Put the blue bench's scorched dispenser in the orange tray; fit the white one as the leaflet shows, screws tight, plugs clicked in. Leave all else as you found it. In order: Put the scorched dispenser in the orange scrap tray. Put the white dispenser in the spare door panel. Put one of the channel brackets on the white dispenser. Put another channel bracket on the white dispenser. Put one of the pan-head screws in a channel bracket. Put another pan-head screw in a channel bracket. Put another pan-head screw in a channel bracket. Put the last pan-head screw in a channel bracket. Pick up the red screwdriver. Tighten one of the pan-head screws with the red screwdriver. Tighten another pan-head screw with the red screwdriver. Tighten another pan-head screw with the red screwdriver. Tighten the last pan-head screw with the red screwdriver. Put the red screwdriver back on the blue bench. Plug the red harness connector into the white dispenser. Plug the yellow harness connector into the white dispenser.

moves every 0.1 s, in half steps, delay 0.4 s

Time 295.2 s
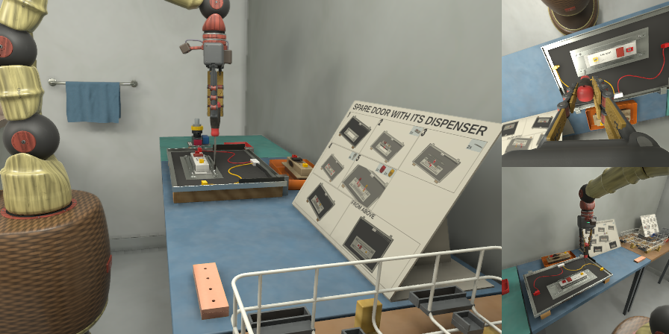C514 R478529515500600500489500599030e378440493

R497496495500380500500
R499496496500380500500
R499496496500378498500
R499496496500378498500
R499498496500386500500
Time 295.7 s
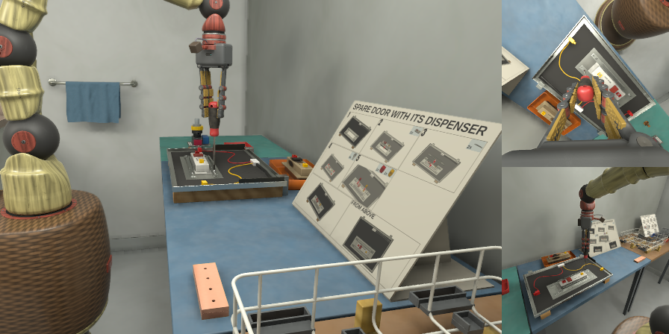C514 R478529515500600500408500538030e378440492

R498504498500426500500
R498508498500470500500
R498506498
hold
hold
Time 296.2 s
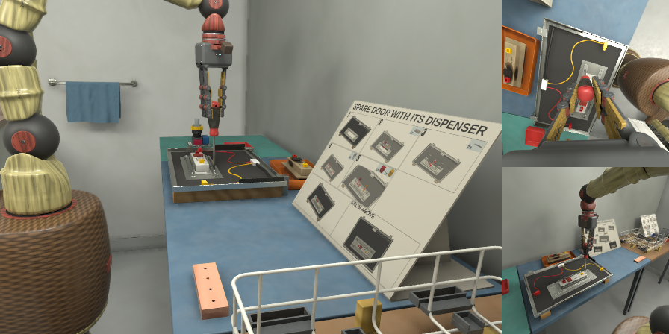C514 R478529514500600500421500438030e378440492

R498502498500548500500
R496502497500596500500
R496502499502620500500
R498502500502622500500
R498502500502624500500
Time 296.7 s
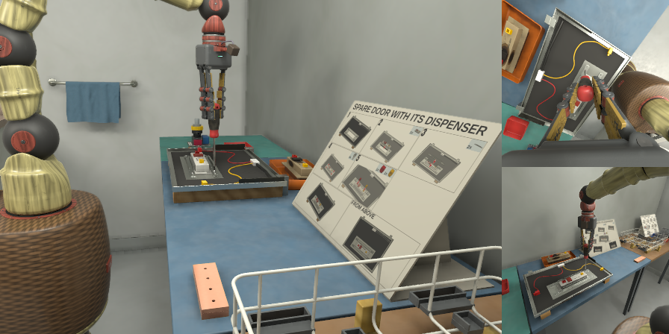C514 R478530514500600500430500428030e378440493

R498502500502624500500
R498502500502624500500
R500502500502624500500
R500502500502624500500
R500502500502622498500
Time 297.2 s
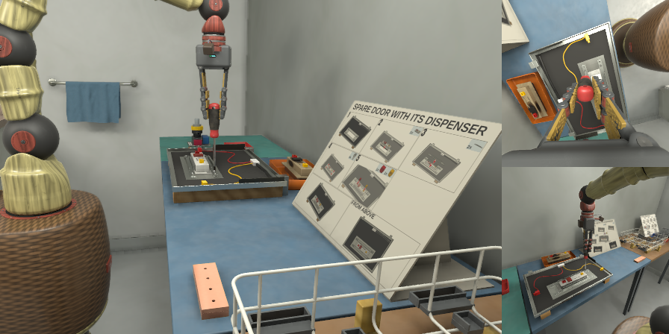C514 R478530515500600500401500515030e378440493

R498502500502622498500
R500502498502624498500
R500502498502624498500
R500502498502624498500
R500502498502624498500
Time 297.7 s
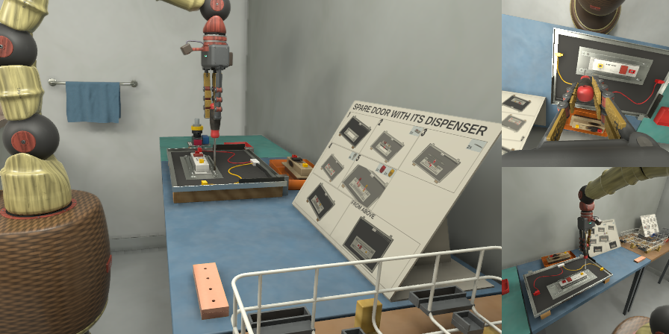C514 R479530515500600499466501594030e379440493

R498502498502624498500
R498502498500624498500
R498502498500624498500
R499502496500622498500
R499502496500622498500
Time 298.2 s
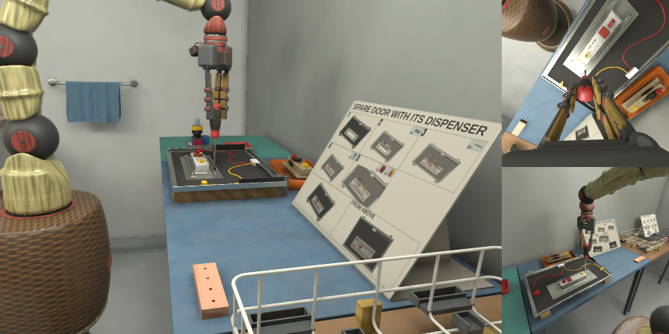C514 R479530515499600499566501575030e380440493

R499502496500624498500
R499500496500616498500
R499494496500576498500
R498490498500524498500
R498488498500460498500
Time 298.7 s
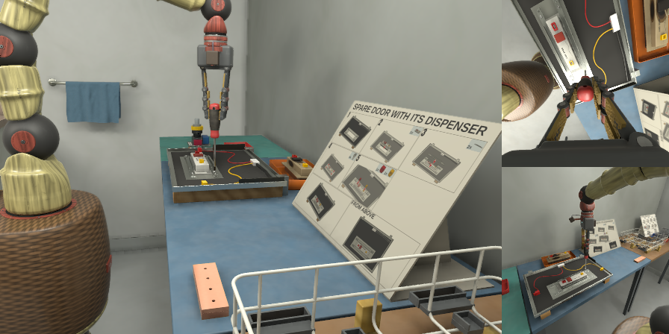C514 R479530514499600500598501478030e380440493

R498490498500410498500
R498494500500386498500
R498496500500380500500
R498496500500378500500
R498496498500378500500
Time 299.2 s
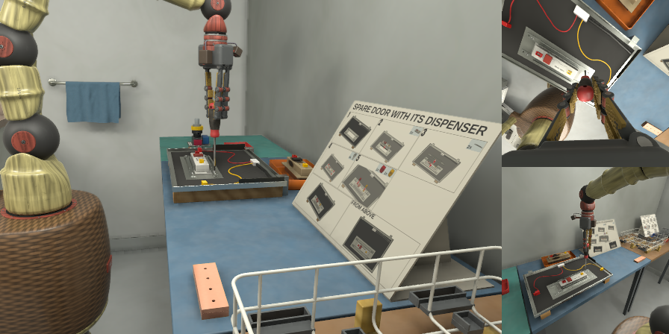C514 R479529514500600500580500440030e379440493

R498496498500380500500
R496496499500380500500
R496496499500378500500
R496496499500378500500
R498498498500380500500
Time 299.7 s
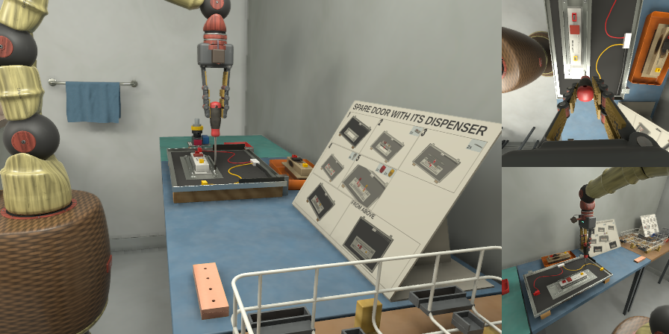C514 R479529515500600500592500539030e379440493

R498498498500380500500
R496496497500378500500
R496496497500378500500
R496496497500378500500
R496496497500380500500
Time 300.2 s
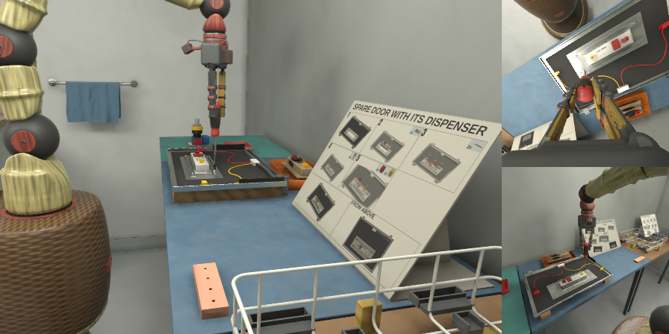C514 R479529515500600500511500599030e378440493

R497496495500380500500
R497496495500378500500
R497496495500378498500
R499496496500378498500
R499496496500380500500
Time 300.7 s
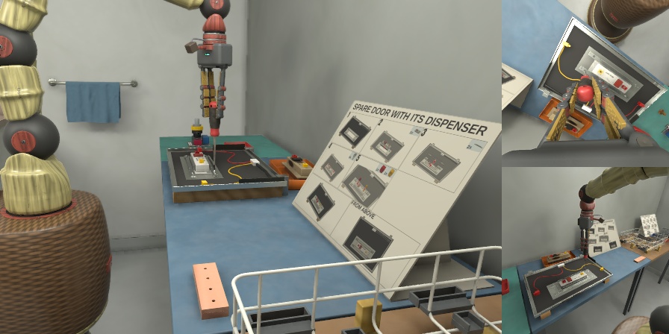C514 R478529515500600500418500557030e378440493

R499498496500388500500
R498504498500426500500
R498508498500476500500
R498506498500542500500
R496502499500592500500
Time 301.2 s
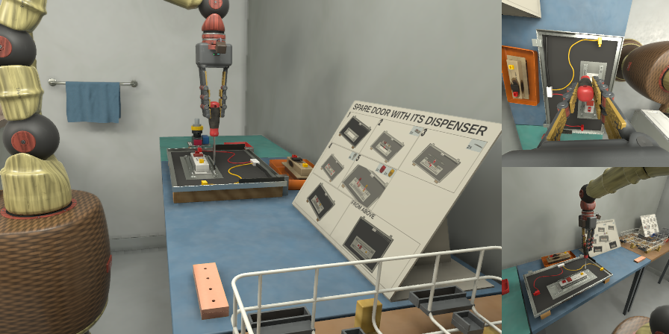C514 R478529514500600500411500455030e378440492

R496502499500616500500
R498502500502622500500
R498502500502622500500
R500502500502622500500
R498502500502622500500
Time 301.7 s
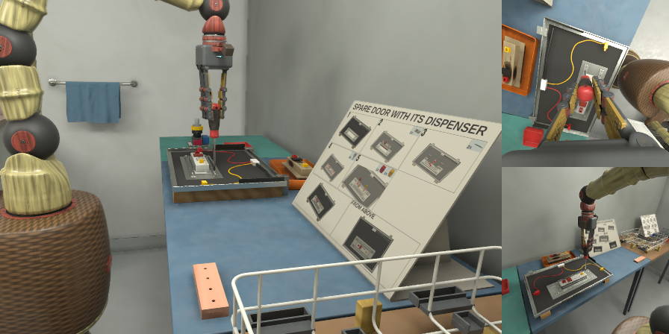C514 R478530514500600500411500454030e378440492

R500502500502622500500
R500502500502622498500
R500502500502624498500
R500502500502624498500
R500502498502622498500
